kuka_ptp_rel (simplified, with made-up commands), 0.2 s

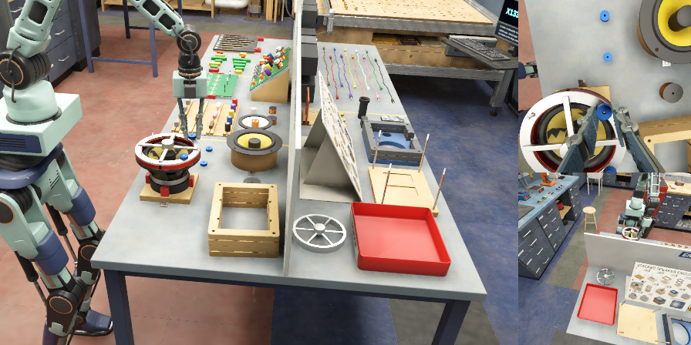R joints 10 26 18 110 -10 46 -86, 485 40 173, 0 0 -100, 99 17 0, 23. Torso joints 437. Base. Camera 739 -1230 831, -3 85 -53, 100 6 4

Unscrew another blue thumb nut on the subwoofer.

PTP_REL {A1 4.31, A2 0.81, A3 5.60, A4 0.15, A5 -4.03, A6 0.38, A7 -22.12}
GRIP(18.7)
